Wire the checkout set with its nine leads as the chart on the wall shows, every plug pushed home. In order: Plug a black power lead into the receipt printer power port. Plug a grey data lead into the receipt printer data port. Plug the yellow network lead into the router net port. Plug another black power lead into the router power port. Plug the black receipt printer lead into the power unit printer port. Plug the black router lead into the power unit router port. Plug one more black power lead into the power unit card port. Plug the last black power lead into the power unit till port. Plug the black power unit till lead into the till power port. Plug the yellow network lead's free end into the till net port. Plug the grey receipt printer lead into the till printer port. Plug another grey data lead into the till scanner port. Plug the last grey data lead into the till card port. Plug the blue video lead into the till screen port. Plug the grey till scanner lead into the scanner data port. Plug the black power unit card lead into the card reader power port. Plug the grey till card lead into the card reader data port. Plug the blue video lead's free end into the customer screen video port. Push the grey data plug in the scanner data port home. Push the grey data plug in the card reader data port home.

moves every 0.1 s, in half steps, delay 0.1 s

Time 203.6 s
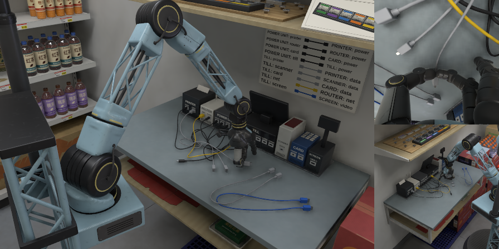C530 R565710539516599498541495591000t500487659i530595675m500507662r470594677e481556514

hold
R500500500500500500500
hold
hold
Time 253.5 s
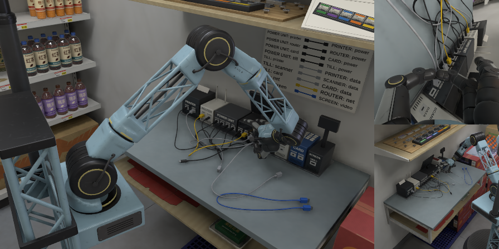C530 R579692554468555577498418558000t500486658i530600674m500508661r470599674e524573482

R509526533532504521500i500511494r500511494e562574484
R515530528520504513500i500508495r500508495
R513526518509502507500i500505497r500506497
R508512509r500503498
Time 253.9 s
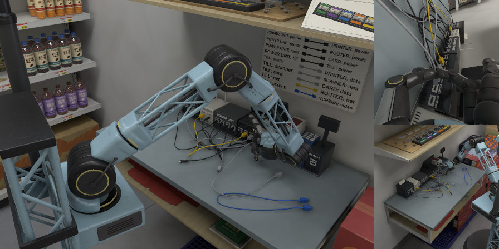C530 R581696560465536586509410542000t500486659i530612667m500508661r470611667e532583480

hold
hold
Rr500498501
R500502502i500499501r500497502
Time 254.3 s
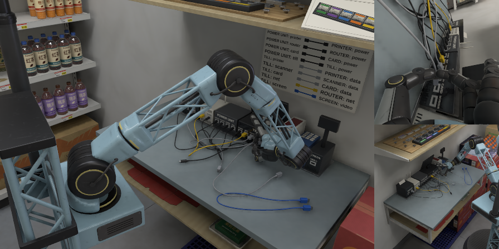C530 R582697561465535587510409541000t500486659i530614665m500508661r470614666e534586480

R507502503502500498500r500496503
R511504506504498497500i500499500
R516504510504496497500i500501499
R516504512504496497500
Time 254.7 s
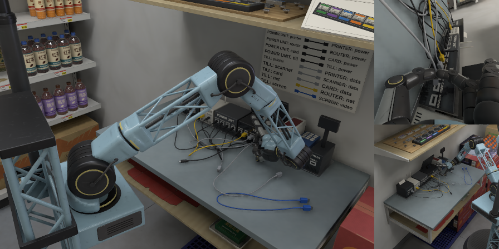C530 R584698562464534587509409540000t500486659i530613667m500508661r470610668e536589480

R512502510i500497502r500499500
R505504507i500497502
R501502506500500498500
R503500506i500497501m500493496
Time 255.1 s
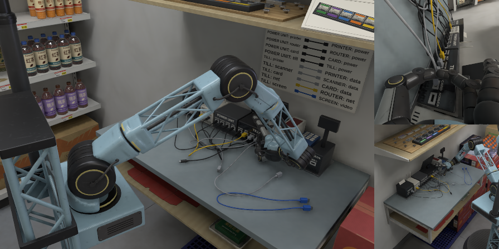C530 R586699564463533587507408539000t500486659i530612667m500508661r470608669e537591481

Rt500505497i500497502m500492496r500499501
R505502505i500496502m500491495
R505502505t500506497r500498501
Rt500506496m500490494
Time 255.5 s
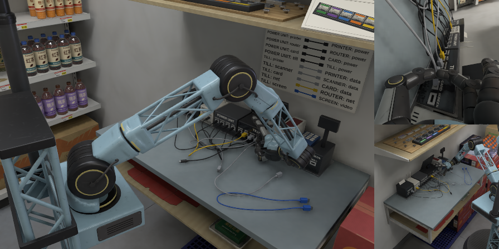C530 R586699564463534587507408539000t500486658i530609669m500508661r470608669e537591481

Rt500507496m500489494
hold
Rt500508496m500488493
R503500504i500499501m500487493r500499501
R500502502
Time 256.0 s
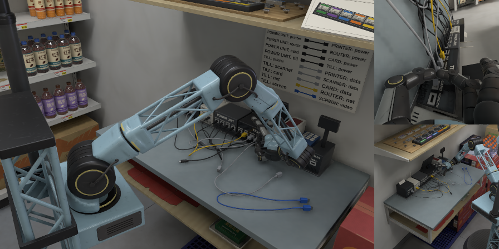C530 R586699564463534587507408539000t500486658i530607670m500508660r470606670e537591481

R500500500i500497502r500498502
Rt500506497i500499500m500491496r500499501
R502498502t500504498i500503498m500494497r500503498
R505498505i500507496r500506496
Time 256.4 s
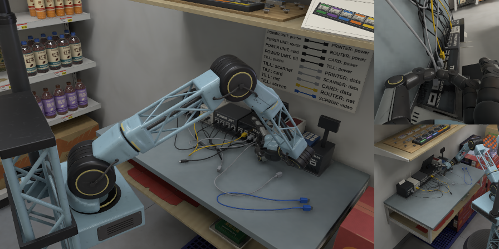C530 R585699564463534587507408539000t500486658i530605671m500508661r470605671e537590481

R505500505i500508496r500507495
hold
hold
Rt500505497i500504497m500492496r500501500
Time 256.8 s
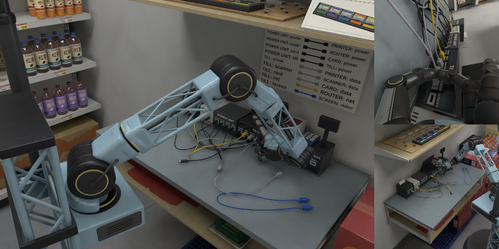C530 R586699564463534587507408539000t500486658i530614666m500509661r470612666e537590481

R505500505t500506497m500491495r500499501
hold
Rt500507496i500500499m500490494r500497502
Rt500504498m500493497
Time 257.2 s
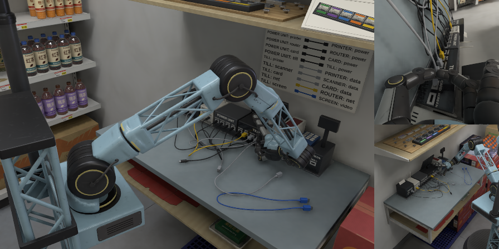C530 R586699565463534587507408539000t500486658i530617664m500508660r470612667e537590481

R509500505504498501500i500501499r500501500
R511498504508496501500i500498501r500503498
R512500502510496500500
R512498502510496500500
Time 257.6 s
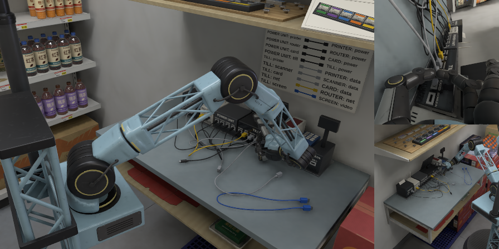C530 R586698564462531587506407536000t500486658i530616664m500509661r470612667e538592480

R511500502511496502500i500501500r500502498
R511498502510500500500
R509498505506510497500
R507498505501520492500
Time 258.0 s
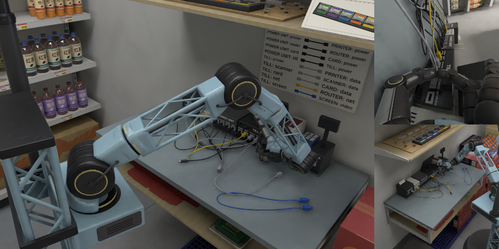C530 R587697564461524589507405529000t500485659i530616665m500508661r470614665e540595478

R507498505498526490500i500501499
R511500502499524492500i500502498
R514500500499510496500
R520500499500494500500i500499500
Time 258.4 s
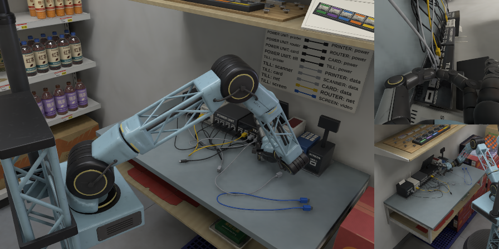C530 R586697565476526593507404529000t500485659i530616664m500508661r470615665e537588476

R522502498501480504500
R520502499501476506500t500506497i500497502m500492496r500499501
R514502502i500497502m500492495r500498502
R509500505502504498500i500497503m500491495r500497503
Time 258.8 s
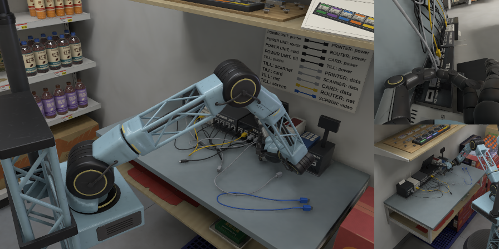C530 R587697564464525590507405530000t500485659i530615665m500508661r470615665e540594477

R507500507501514494500t500507496i500496503m500490494r500496503
R507500505499514494500
R509500503500500498500
R512500502500488502500t500508495i500497502m500488493r500498501
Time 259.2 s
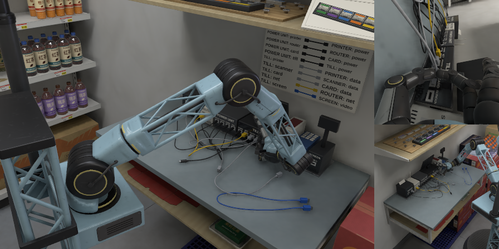C530 R587697564469526592507405529000t500486658i530610668m500508660r470611668e538591476

R512502502500490502500t500509495i500496502r500497502
Ri500495503m500487492r500496502
Rt500509495i500496502m500486492r500496502
Rt500510494i500497502m500486491r500496502
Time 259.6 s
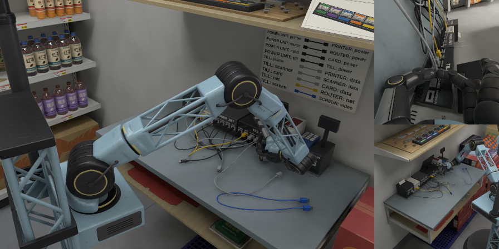C530 R587697564464525590507405530000t500486658i530606671m500507660r470607670e540594476

R511500504501498496500i500496502m500485491r500496502
R511500504496494488500t500511494i500496502m500484490r500496502
R513502506493490481500i500496502r500496502
R513502506490488477500t500512493i500496502m500483489r500496502
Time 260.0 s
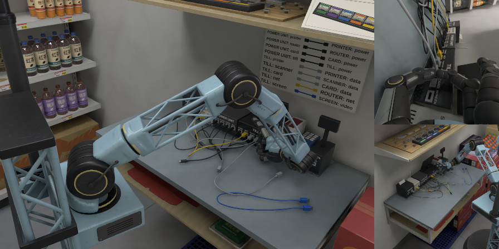C530 R587698564462529588501405531000t500486658i530601673m500507660r470602673e540594477

R513504504490486475500i500496502r500496502
R513504504490486475500
R513504506490488475500i500497501r500497502
R513504506490488475500
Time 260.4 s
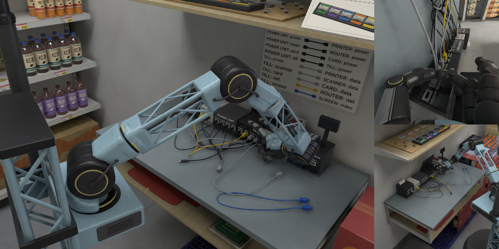C530 R587699563459541582483409537000t500486658i530598675m500507660r470598674e537591480

R513502506490486475500t500509495i500501500m500487493r500499500
R513502506490486475500i500504499r500502499
R511502506490486475500i500504498m500486492r500504498
R511502508490486475500
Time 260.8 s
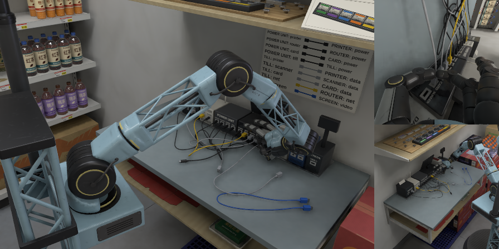C530 R587700563459553574465416541000t500486658i530599674m500507660r470598675e534588484

R511502508490488477500t500511494m500485491
R509500509498492488500
R509498509504496499500t500511493i500499501m500484490r500499501
R509500509509498509500t500512493i500498502m500483489r500498501
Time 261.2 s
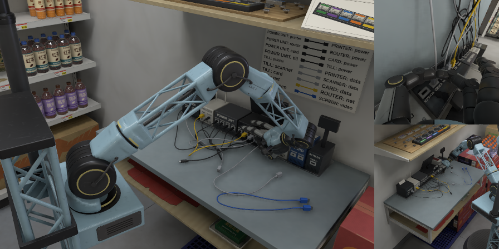C530 R587701562460560570454421541000t500486658i530600673m500507660r470600674e531585486

R508498509514500512500i500497502r500496502
R509498509516500514500i500496502
R508498509514500512500
R505500507509498509500
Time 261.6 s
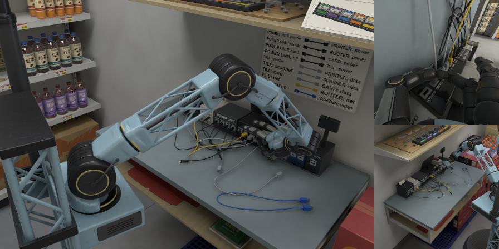C530 R588701563455550575461414534000t500486658i530597675m500507660r470597675e536590483

R507498507504500501500i500498501m500482488r500498501
R506496509499500496500
R504496510495500495500
hold
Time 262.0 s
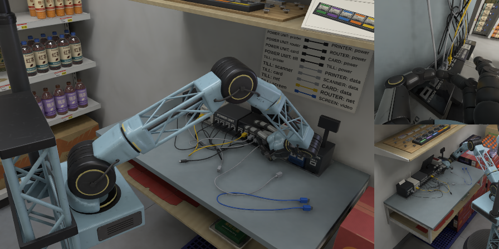C530 R588701563455548575462414532000t500486658i530595676m500507660r470595676e537593482

hold
hold
R505498505
R507498507
hold
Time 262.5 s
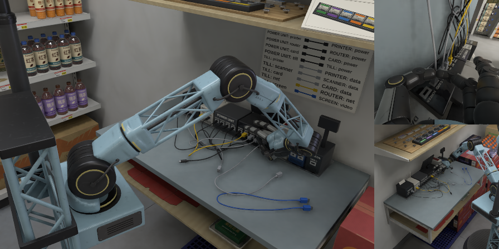C530 R589701564455549575461414534000t500486659i530595677m500507660r470595676e537592483

R508498509
hold
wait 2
R505496505495500495500i500500499
R501496504488502490500t500506495i500509495m500491493r500508495
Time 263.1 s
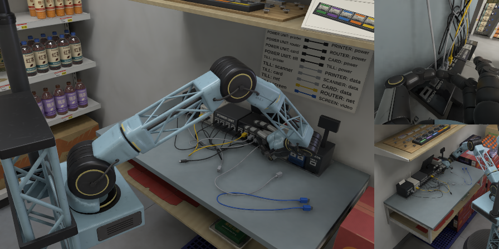C530 R589701564456551574460415535000t500486659i530594677m500507660r470595676e536591483

R498496502481502485500t500496498i500522487m500505498r500520488
R496494501475504482500t500490500i500522487m500514500r500522486
R495492497470504478500t500490501i500516489m500516501r500517489
R495490495470504478500t500491501i500512491m500512502r500511492
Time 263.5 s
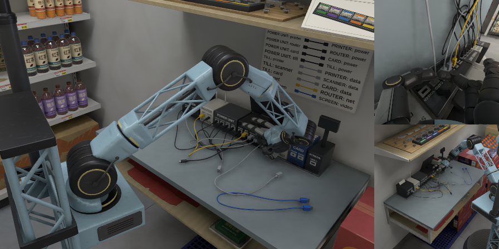C530 R588701563465567565452427549015t500479658i530616664m500518660r470616663e528581489

R499488492472504480500t500496500i500508493m500505500r500508494
R502480488475504482500m500501500
R503466479479504485500r500503497e449456522
R503458469484504486500i500505496r500501499
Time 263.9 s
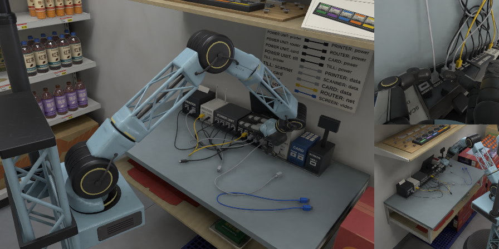C530 R588698561475580554446442561024t500475658i530621660m500522660r470624658e520574493

R511460456487506492500t500501500i500505496
R519464442489510496500
R527484427488516498500
R529502414485522496500e485484492
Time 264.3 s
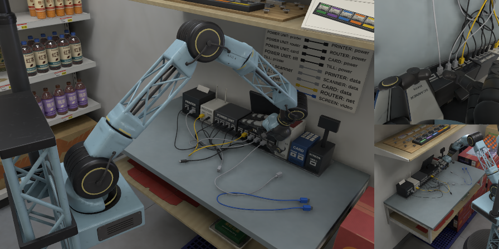C530 R591690550483586548447451569023t500476658i530624657m500522660r470625657e512566492

R530512410483526495500
R530514410483526495500
R532510408483524493500
R533508406483524493500
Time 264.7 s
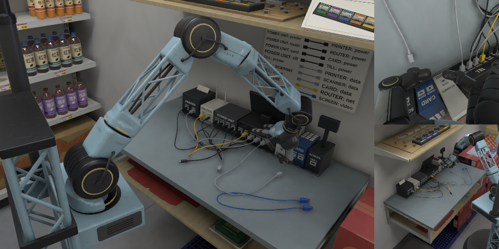C530 R598693531494592540460461583023t500476658i530625657m500522660r470625657e510563490

R530506408485526492500e492492501
R532508408485526492500
R530512410483524493500
R532516408481524493500
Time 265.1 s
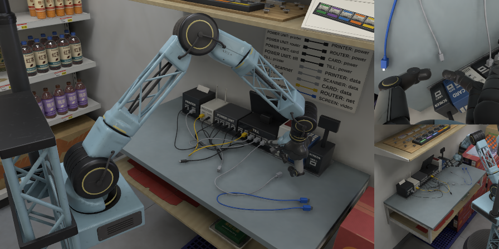C530 R605695510505595529475473593023t500476658i530625657m500522660r470625657e508561489

R532516410481526493500e504510514
R530514412481526495500e505514519
R531508414481526495500e504516524
R529504416481526495500e504518528
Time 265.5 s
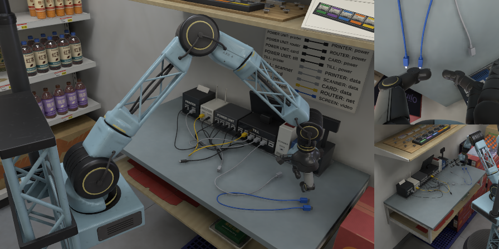C530 R612698491513598515492486599023t500476658i530625657m500522660r470625657e509563490

R526506423481524495500
R524512437483520497500
R516520459488514498500
R507526481
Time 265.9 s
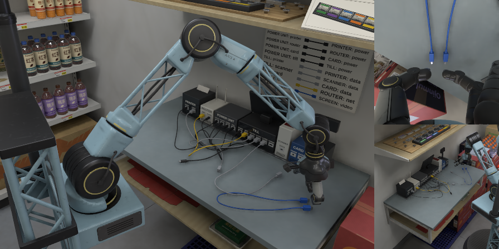C530 R618700475517599501509498600023t500476658i530625657m500522660r470625657e512567495

R501518496496502499500
hold
hold
hold
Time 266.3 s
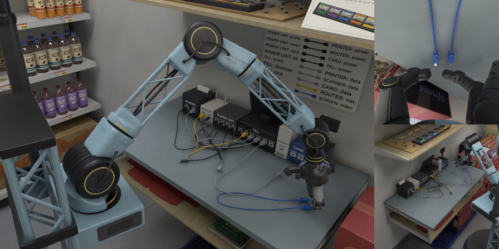C530 R618703474517598498511500599023t500476658i530625657m500522660r470625657e513570497

R488506500
R476512500
R464516500
R458522501
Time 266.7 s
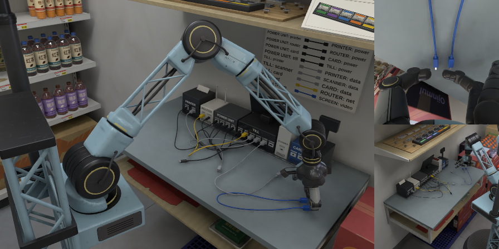C530 R613705473517598498510500599023t500476658i530625657m500522660r470625657e512568497

R462530500
R471534499e500502502
R488532500e509508503
R500524500502498500500e512510500
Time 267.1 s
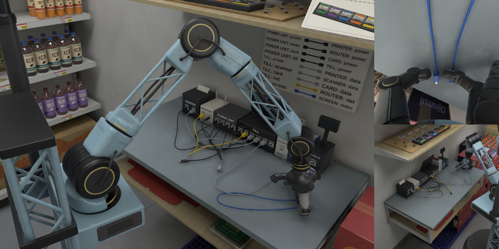C530 R607712473517598498510500599023t500476658i530625657m500522660r470625657e511568497

R504512499e510508498
Ri500501499e504504499
hold
Rm500500501
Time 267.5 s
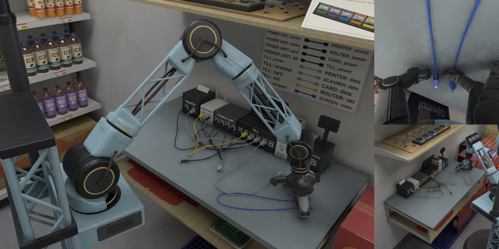C530 R608713473518598499509499600022t500476657i530626656m500522660r470625657e512568496

Rt500501500i500499501m500499500
Rt500504500m500496500
Rm500496500
Rt500504500m500496500
Rt500503501m500496501
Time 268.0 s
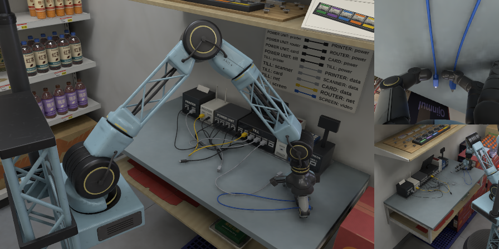C530 R608713474518598499509499600016t500479657i530626656m500518659r470625657e512568496

Rt500503501m500496501
Rt500503500m500496500
Rt500503500m500495500
Rt500504500m500495500
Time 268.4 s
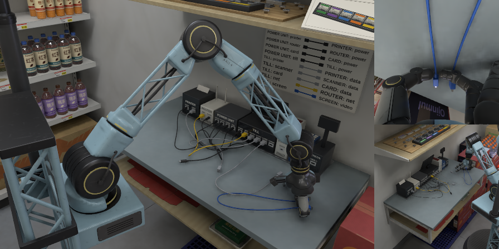C530 R608713474518598499509499600008t500483658i530625656m500514660r470625657e512568496

Rm500495500
Rt500504500m500495500
Rt500501500m500497499
Rt500505497i500496503m500491495r500495505
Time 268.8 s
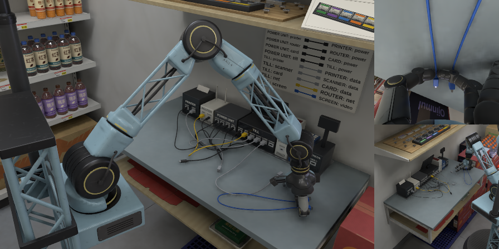C530 R608713474518598499509499600002t500485658i530625656m500511660r470625657e512568496

Rt500509494i500492507m500484490r500493506
Rt500511494m500482489r500493506
R502498498r500492506
R502492498i500493506r500492506
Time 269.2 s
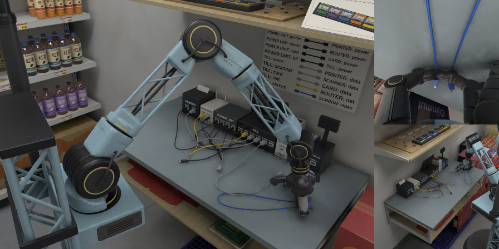C530 R608713474518598500509499600000t500486657i530624658m500509659r470619662e512568496

R500484498i500492507r500492506
R500476498t500509495i500492506m500485491r500492505
R500470500t500506497i500492506m500490495r500492505
R500468502t500504498i500492506m500492496r500493505
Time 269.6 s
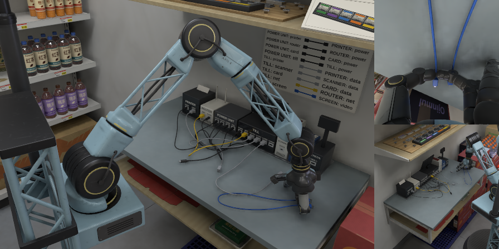C530 R608710473518598499510499600000t500487657i530616665m500509659r470610669e511567496

R500472500r500492504
R500476498r500496502
R500486498r500501499
R500494500t500505497r500498501
